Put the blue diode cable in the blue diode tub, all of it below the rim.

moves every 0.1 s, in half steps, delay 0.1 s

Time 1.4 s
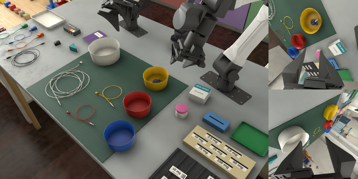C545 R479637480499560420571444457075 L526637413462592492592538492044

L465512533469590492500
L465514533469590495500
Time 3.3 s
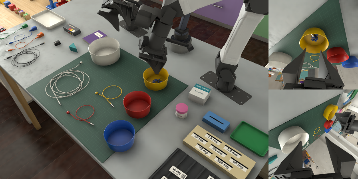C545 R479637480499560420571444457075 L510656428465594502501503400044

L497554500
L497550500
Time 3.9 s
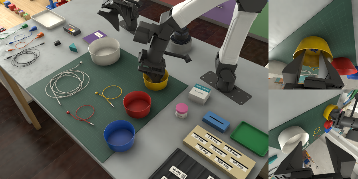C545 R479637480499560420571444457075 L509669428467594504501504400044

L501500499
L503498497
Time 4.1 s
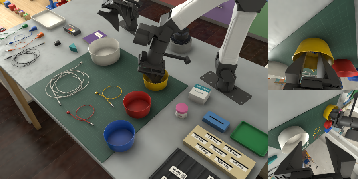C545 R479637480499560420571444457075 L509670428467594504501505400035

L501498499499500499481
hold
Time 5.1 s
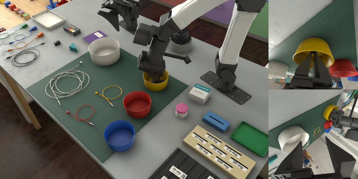C545 R479637480499560420571444457075 L509670427467594504501505400008

hold
hold
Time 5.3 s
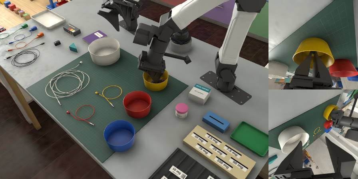C545 R479637480499560420571444457075 L509670427467594504501505400008

hold
hold
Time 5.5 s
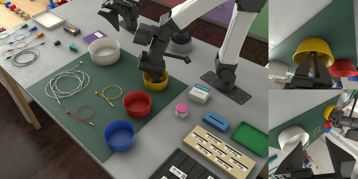C545 R479637480499560420571444457075 L509670427467594504501505400008

hold
hold
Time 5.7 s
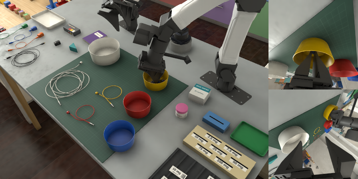C545 R479637480499560420571444457075 L509670427467594504501505400008

hold
L501500499499500499495
hold
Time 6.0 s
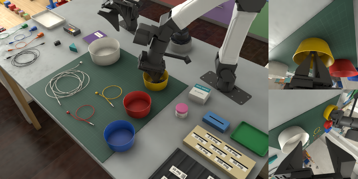C545 R479637480499560420571444457075 L509670427467594504501505400008

L500500497
hold
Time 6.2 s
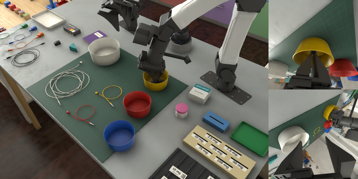C545 R479637480499560420571444457075 L509670428467594504501505400004

hold
hold
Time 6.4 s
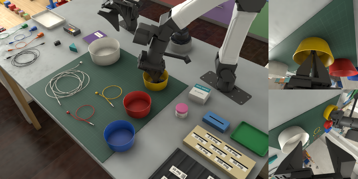C545 R479637480499560420571444457075 L509670427467594504501505400004

L503502497500500500504
hold
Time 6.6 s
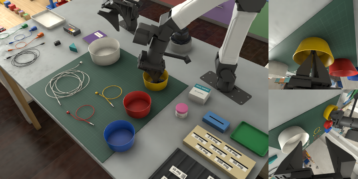C545 R479637480499560420571444457075 L509670428467594504501505400004

hold
L503502500499500499500
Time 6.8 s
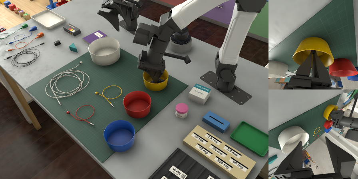C545 R479637480499560420571444457075 L509670427467594504501505400004

hold
L503502497
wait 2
L501482499499498501500
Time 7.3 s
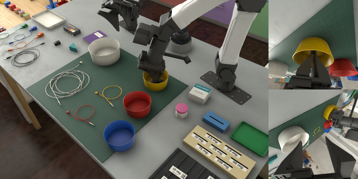C545 R479637480499560420571444457075 L509670427467594504501505400004

L500458494499496504500
L493428490499492510500
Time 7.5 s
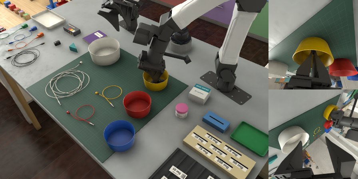C545 R479637480499560420571444457075 L509669427467594504501504400004

L486410486499490516500
L475408459499484518500
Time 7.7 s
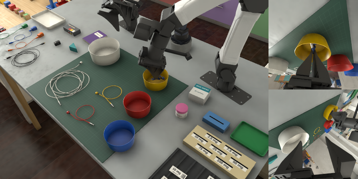C545 R479637480499560420571444457075 L509663426464593503503504400004

L466420431499480516500
L457446409499478510500
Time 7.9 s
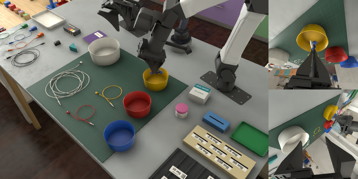C545 R479637480499560420571444457075 L507654424458591501507504400004

L452470398497478506500
L449490392499476504500
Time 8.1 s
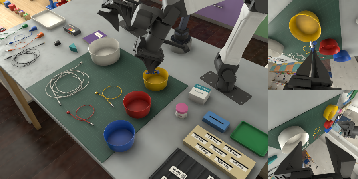C545 R479637480499560420571444457075 L502648415455589497515504401004

L446500389499476504500
L444500385499476504500
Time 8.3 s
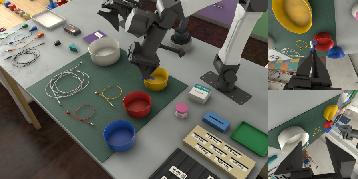C545 R479637480499560420571444457075 L497647404454589493522504403004

L446500384496478504500
L444500385497478506500
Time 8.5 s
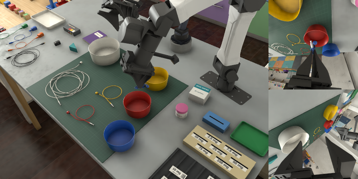C545 R479637480499560420571444457075 L492647393454588489530504405004

L446502389499480504500
L450508396500480503500
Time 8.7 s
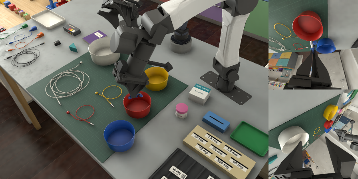C545 R479637480499560420571444457075 L486647382453587484537503407004

L457514409499482501500
L468520427499488501500
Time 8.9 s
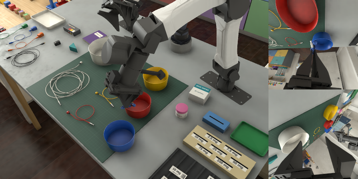C545 R479637480499560420571444457075 L481647372453586481543503410004

L475522445499492501500
L484518465
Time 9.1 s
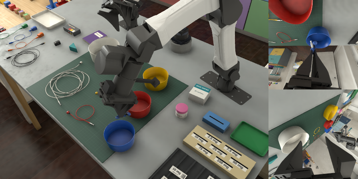C545 R479637480499560420571444457075 L478649364454586479547503412004

L490512482
hold
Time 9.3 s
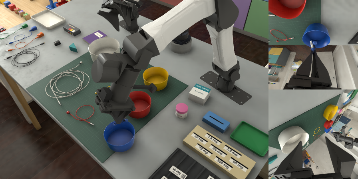C545 R479637480499560420571444457075 L476651361454586478548503412004

hold
hold
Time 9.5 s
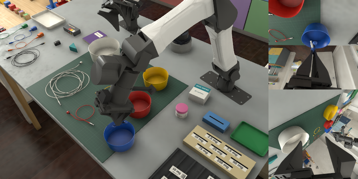C545 R479637480499560420571444457075 L476652360454586478548503413004

L497510492
L496520487
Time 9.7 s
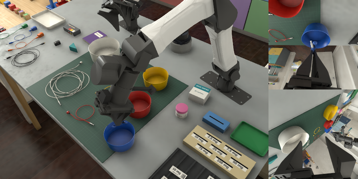C545 R479637480499560420571444457075 L476652360454586478548503413004

L496532487
L497540492501500501500
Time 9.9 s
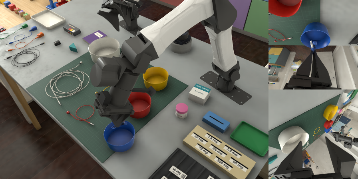C545 R479637480499560420571444457075 L475653359454586477548503413004

L498550493
L499554496
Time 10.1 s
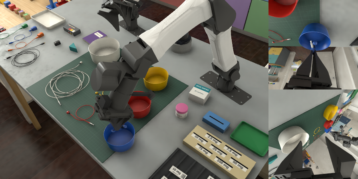C545 R479637480499560420571444457075 L475656359453585478548504412004

L499552496
L500546497
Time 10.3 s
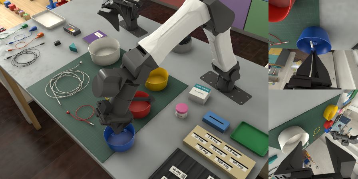C545 R479637480499560420571444457075 L474661358453585478548504412004

L500538500
L501528499
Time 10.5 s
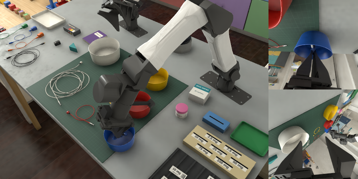C545 R479637480499560420571444457075 L474666358453585478548504412004

L501518499
hold
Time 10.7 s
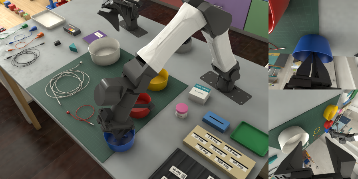C545 R479637480499560420571444457075 L474668358453585478548504412004

hold
hold
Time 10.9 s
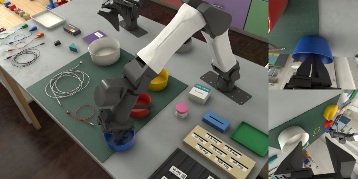C545 R479637480499560420571444457075 L474669358453585478548504412004

hold
L503508500500500497532
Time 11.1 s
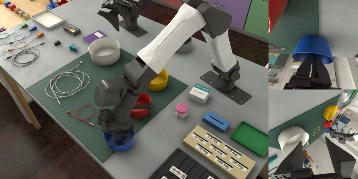C545 R479637480499560420571444457075 L474669358453585478548504412004

hold
hold
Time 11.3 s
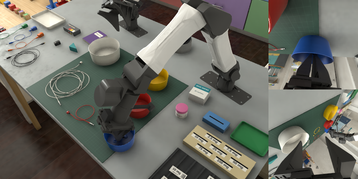C545 R479637480499560420571444457075 L474669358453585478548504412007

hold
L503496500
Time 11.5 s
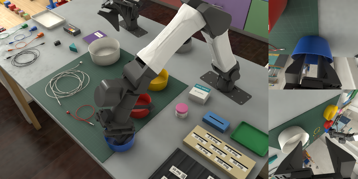C545 R479637480499560420571444457075 L474669358453585478548503412036

L504480501
L507458504
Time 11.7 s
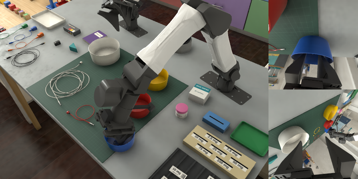C545 R479637480499560420571444457075 L474669358453585478548504412036

L509434503
L513416510499500501509
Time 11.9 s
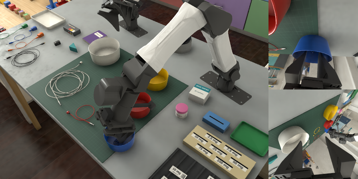C545 R479637480499560420571444457075 L475666358454586478548504413036

L527410512
L547416523500500500517
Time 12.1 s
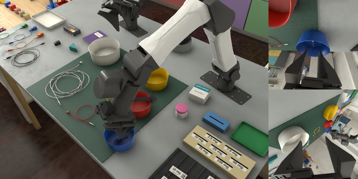C545 R479637480499560420571444457075 L476659359454586478548504412038

L561428534501500499500
L566442538503500497510
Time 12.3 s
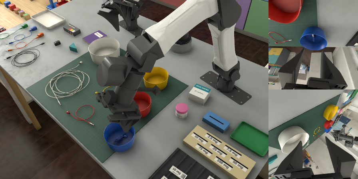C545 R479637480499560420571444457075 L481650361454586478548504412055

L563454536
L551466530501500496509
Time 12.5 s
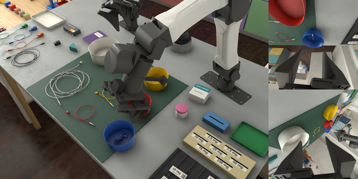C545 R479637480499560420571444457075 L487644365454586479548504412065

L540476522
L527484512
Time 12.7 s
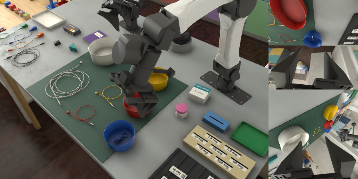C545 R479637480499560420571444457075 L492641368455587479548504412074

hold
L504496504
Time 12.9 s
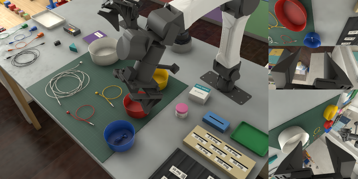C545 R479637480499560420571444457075 L495639369456587479548504413074

hold
hold
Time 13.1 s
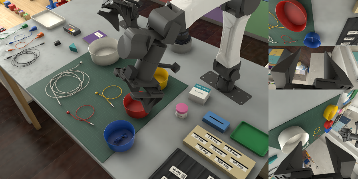C545 R479637480499560420571444457075 L495639370456587479548503412074

hold
L504498501
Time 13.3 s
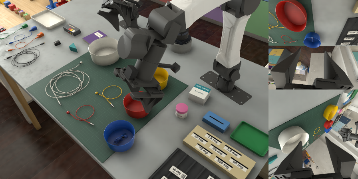C545 R479637480499560420571444457075 L495639370456587479548504412074

hold
hold
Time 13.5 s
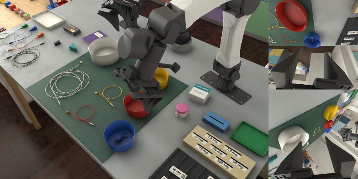C545 R479637480499560420571444457075 L495639370456587479548504413074

hold
hold
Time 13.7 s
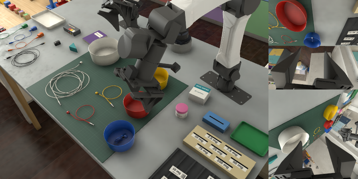C545 R479637480499560420571444457075 L495639370456587479548504412074

done
